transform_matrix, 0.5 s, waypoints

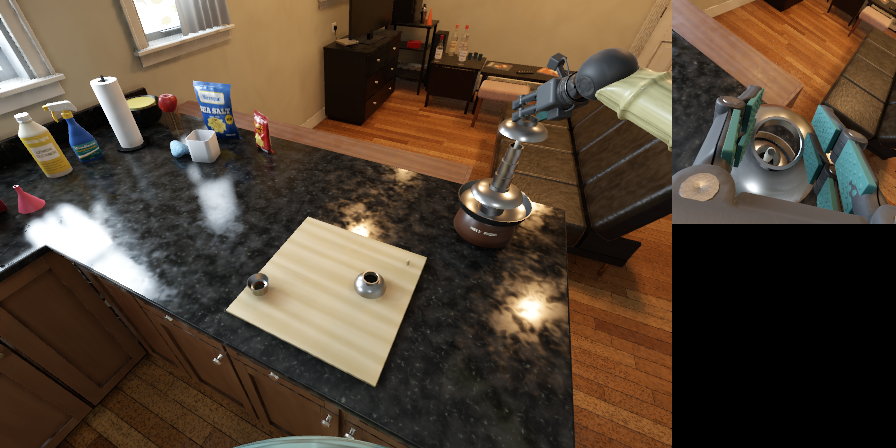R 1039 -194 407, 75 24 -61, 30 -95 0, 50. Base. Head 18 42. Camera 129 25 740, 71 23 -67, 31 -95 0
matrix: 0.584 0.299 0.755 1.039 0.184 -0.954 0.236 -0.194 0.791 0.001 -0.612 0.407; gripper: 0.050
base: 0.000 0.000 0.000
head: 0.315 0.735

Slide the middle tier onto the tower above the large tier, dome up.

matrix: 0.585 0.299 0.754 1.041 0.177 -0.954 0.241 -0.195 0.791 -0.008 -0.611 0.305; gripper: 0.041
